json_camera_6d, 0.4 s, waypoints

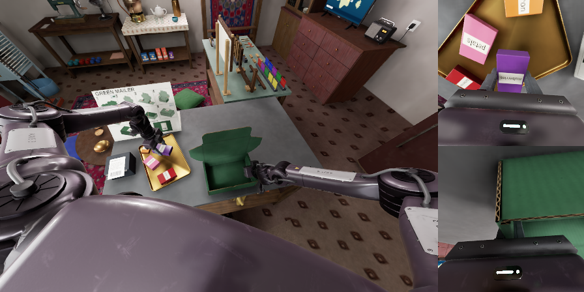R 166 115 801, -12 -1 99, -98 18 -12, 9. L -322 17 827, 17 57 80, 20 -82 54, 54. Base. Head 20 56. Camera 1538, 0 -56 -83
{"right": {"position": [0.166, 0.115, 0.801], "rotation": [0.174, 0.984, 0.028, -0.977, 0.176, -0.117], "gripper": 0.009}, "left": {"position": [-0.322, 0.017, 0.827], "rotation": [-0.965, -0.069, 0.255, 0.201, -0.817, 0.540], "gripper": 0.054}, "base": [0.000, 0.000, 0.000], "head": [0.347, 0.976]}

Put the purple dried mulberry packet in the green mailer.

{"right": {"position": [0.166, 0.116, 0.801], "rotation": [0.174, 0.984, 0.030, -0.977, 0.176, -0.116], "gripper": 0.000}, "left": {"position": [-0.241, 0.069, 0.755], "rotation": [-0.955, 0.297, 0.021, -0.238, -0.804, 0.545], "gripper": 0.053}, "base": [0.000, 0.000, 0.000], "head": [0.346, 0.976]}
